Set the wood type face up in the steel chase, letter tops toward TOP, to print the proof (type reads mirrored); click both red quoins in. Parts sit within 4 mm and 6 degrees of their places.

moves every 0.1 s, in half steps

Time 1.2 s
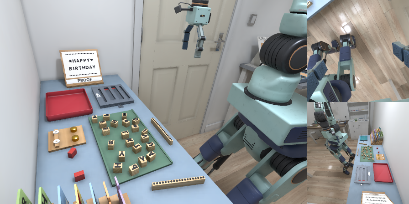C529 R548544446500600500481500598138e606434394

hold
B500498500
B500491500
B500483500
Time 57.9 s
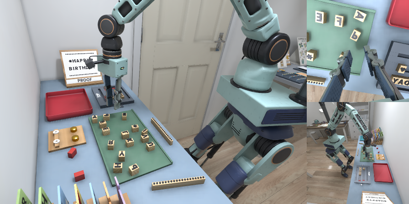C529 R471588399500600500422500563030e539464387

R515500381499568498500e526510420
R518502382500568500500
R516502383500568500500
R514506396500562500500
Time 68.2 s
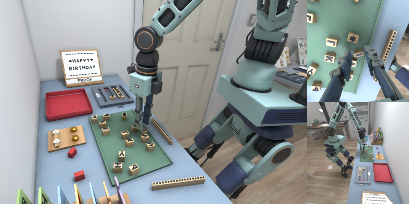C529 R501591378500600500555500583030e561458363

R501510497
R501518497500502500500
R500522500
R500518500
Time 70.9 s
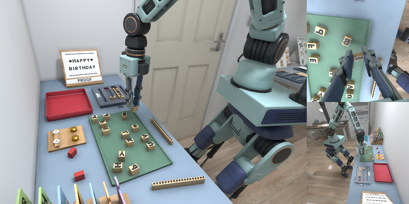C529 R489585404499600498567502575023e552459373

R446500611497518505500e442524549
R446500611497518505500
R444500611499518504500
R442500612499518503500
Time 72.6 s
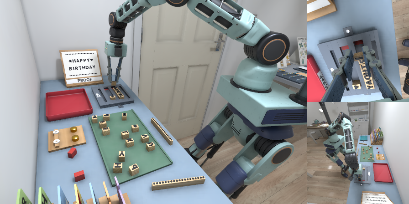C529 R458589468492600496588509547023e521486414

R503504497
R505510496
R503516497
R503520497
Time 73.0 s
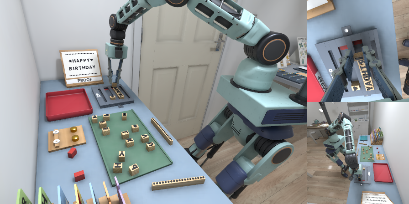C529 R459591467492600496588509547023e521486413

R501518497
R500512500
R503508501
hold
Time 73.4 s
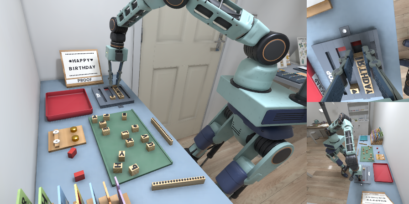C529 R459594467492600496588509547023e521487413

R502502499503500497500
R501504496504500492500
R498510494505500490500
R499510496506500492500
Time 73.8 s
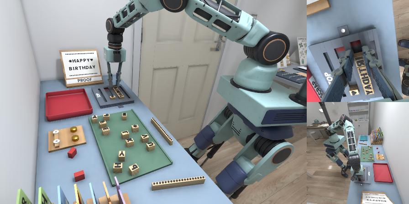C529 R459595466498600499588502547023e520490412

R499508496503500495500
R499506498501500497500
hold
hold
hold
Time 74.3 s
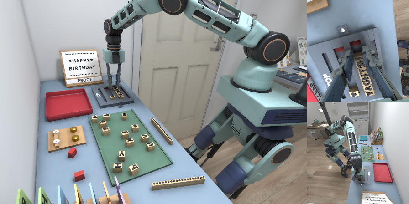C529 R459596466500600500588500547023e519492411

hold
R500502500500500500510
R500502500500500500507
hold
hold
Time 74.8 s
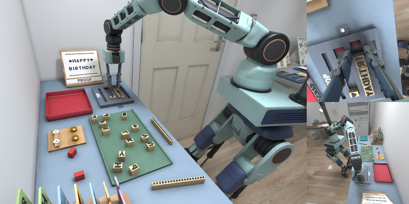C529 R459596466500600500588500547030e519492411

R500496500
R500490500
R503478495500498500500
R504464488500494500500
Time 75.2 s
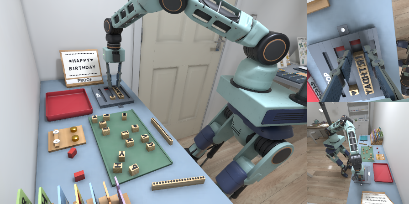C529 R459594465500600500588500548030e519490411

R511462469500484500500
R519472443500470500500e519460456
R528484419500458500500e525454441
R536494404500448500500
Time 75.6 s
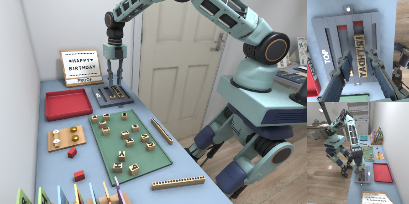C529 R463588454499600500576501565030e524481402

R539498396501444497500
R541500394501444497500
R541500394499444498500
R541498394499442498500e544462454
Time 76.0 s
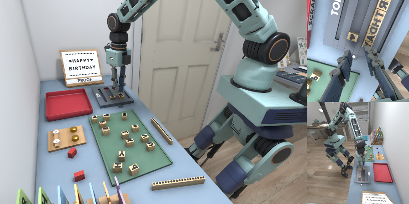C529 R471588431499600500542500591030e533470390

R539498394499444498500e544468456
R539500394499446498500e542470463
R538504403499448498500e536474469
R531510420499458498500
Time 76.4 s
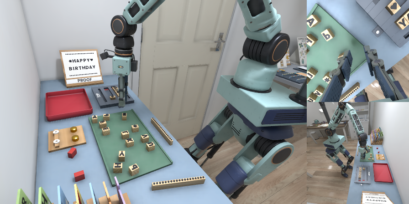C529 R479588411499600500506500600030e543463382

R522512440499470498500
R511510471500484500500
R504508486498492501500
hold
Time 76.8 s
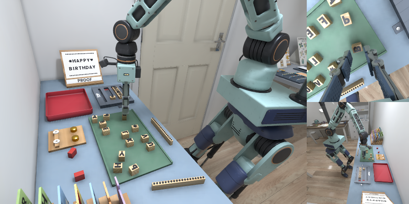C529 R483590400500600500486500599030e545462379

R500500500
hold
hold
R501506502
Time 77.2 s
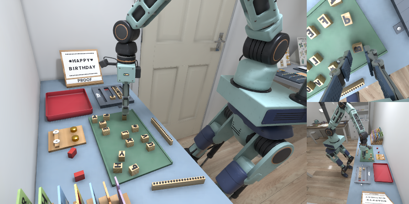C529 R483590400500600500486500599030e545462379

R503512501
R503518501
R502520499
R500518500
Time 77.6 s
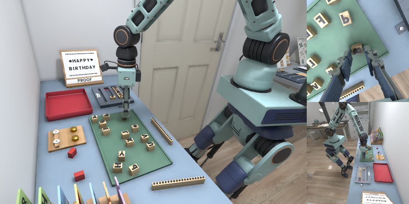C529 R483594400500600500486500599030e543463379

R500514500
hold
hold
hold
R500500500502500499483
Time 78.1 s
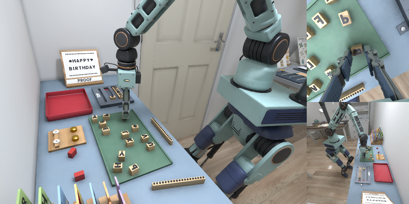C529 R483596400500600500486500599030e542464379

hold
hold
hold
hold
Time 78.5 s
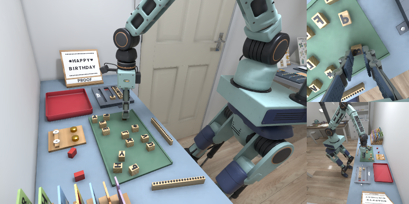C529 R483596400500600500486500599023e542464379

hold
hold
hold
R500496500
R500490500
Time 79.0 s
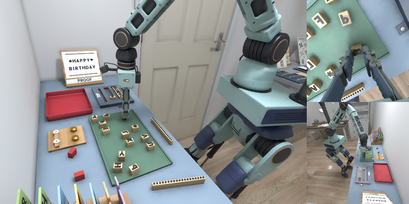C529 R483595400500600500486500599023e542464379

R499478503500498500500
R497460505500496500500
R493454517500486500500
R484462541500468500500
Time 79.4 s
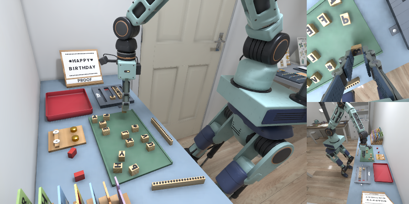C529 R483588402500600501481499598023e545460381

R472476568500446500500e485496545
R464490594503426501500
R455498614503412503500
R454500621502406506500
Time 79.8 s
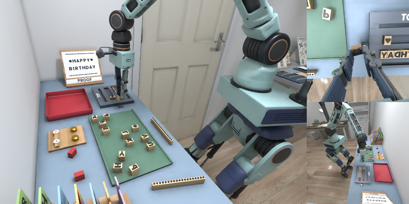C529 R475585421499600502434498575023e540461394

R454500623502404506500
R455500618502406506500
R453500619501406508500e479528595
R454500621501406508500
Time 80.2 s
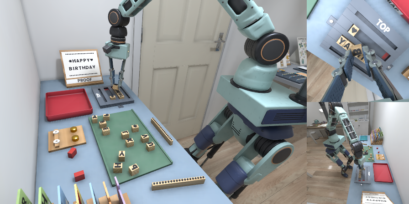C529 R464585451495600500400495503023e534466416

R458506609500414506500
R466516594500426506500
R475520565500448506500
R485516537499470504500
